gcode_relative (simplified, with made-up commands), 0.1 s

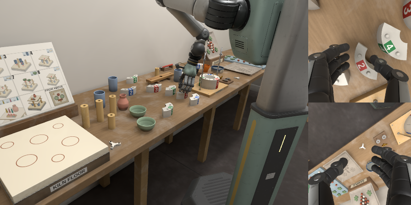R 502 -370 352, 0 0 -100, 0 100 0, 49, tips 0 -35 144, 23 33 146, 0 33 146, -23 33 146. L 352 223 67, 1 28 -96, 100 -3 0, 43, tips 0 31 145, 23 -29 146, 0 -29 147, -23 -29 147. Base. Camera -717 753 536, 85 -29 -44, -30 -95 5

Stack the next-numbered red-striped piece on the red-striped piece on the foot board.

T1 G91 G1 X0.0 Y0.0 Z0.0 A0.0 B0.0 C0.0 S50.5
T2 G91 G1 X-0.2 Y0.4 Z-11.0 A0.0 B0.0 C0.0 S42.2
